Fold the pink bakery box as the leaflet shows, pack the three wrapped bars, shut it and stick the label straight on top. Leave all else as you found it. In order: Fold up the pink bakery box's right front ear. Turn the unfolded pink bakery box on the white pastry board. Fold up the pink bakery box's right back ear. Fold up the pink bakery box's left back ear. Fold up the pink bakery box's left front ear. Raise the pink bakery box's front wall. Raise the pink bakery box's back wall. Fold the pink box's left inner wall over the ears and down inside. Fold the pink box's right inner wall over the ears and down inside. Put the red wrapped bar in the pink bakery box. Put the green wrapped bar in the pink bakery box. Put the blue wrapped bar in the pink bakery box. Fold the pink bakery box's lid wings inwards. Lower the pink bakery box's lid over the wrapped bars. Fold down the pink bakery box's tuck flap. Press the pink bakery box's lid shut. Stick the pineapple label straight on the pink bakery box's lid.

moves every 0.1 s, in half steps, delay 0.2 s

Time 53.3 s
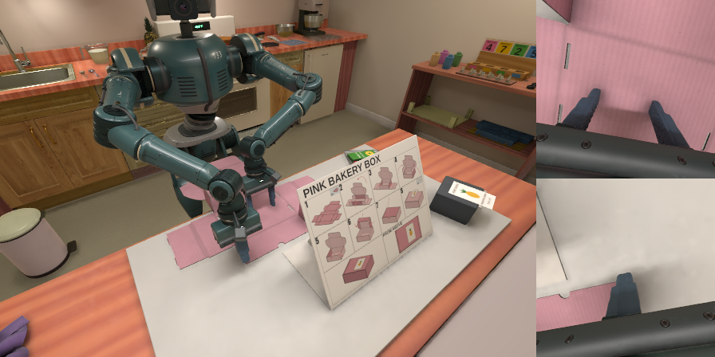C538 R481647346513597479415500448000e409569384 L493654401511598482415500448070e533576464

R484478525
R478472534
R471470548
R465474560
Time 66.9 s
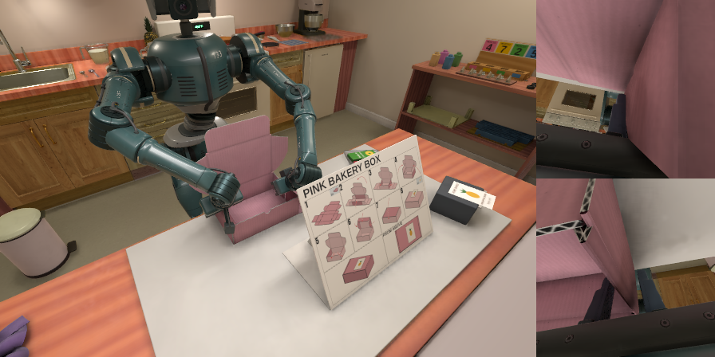C538 R458646392473582551415504448034e408570384 L506648423464570562414500449002e523583458

hold
hold
hold
hold
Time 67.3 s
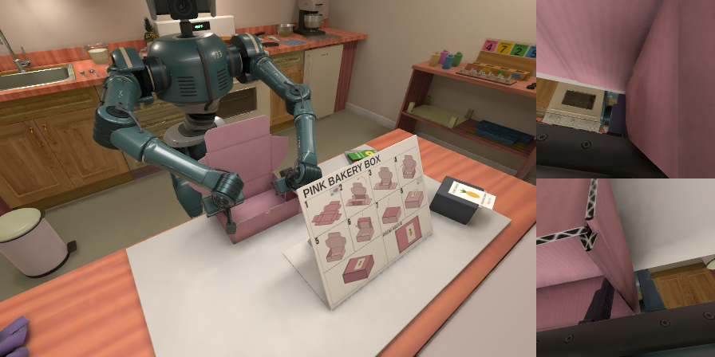C538 R458647392471582550415501448034e409570384 L506648423464570562414500449002e523583458

R491506492498500501475
R487506490
R487508490
R488510491498500504500
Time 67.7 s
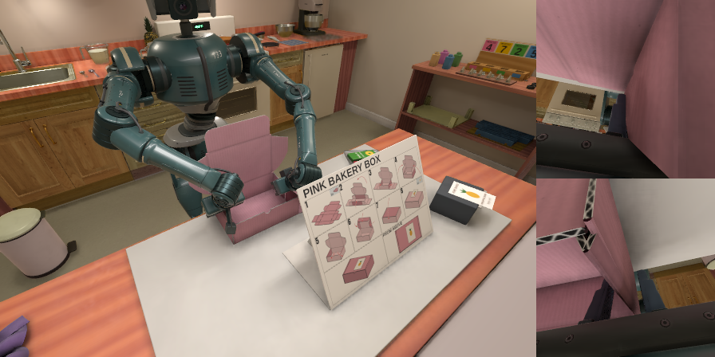C538 R457647392471582550415501448034e408570384 L506648423464570562414500449002e523583458

R492518493
R496526495
R496534495
R498542497
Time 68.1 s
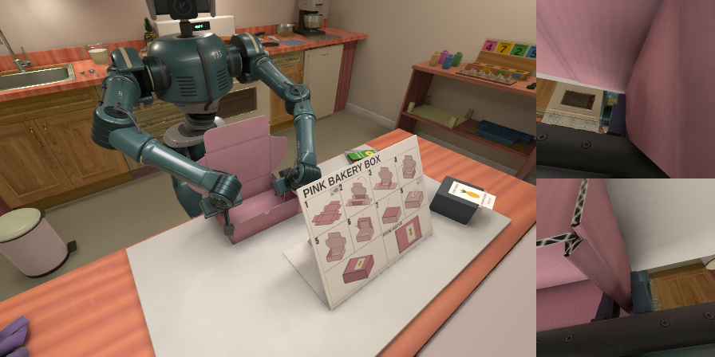C538 R456647391471582550415501448015e408570384 L505648422463570561414500449002e523583458

R498552497
R499554498
R500546500
R498542501
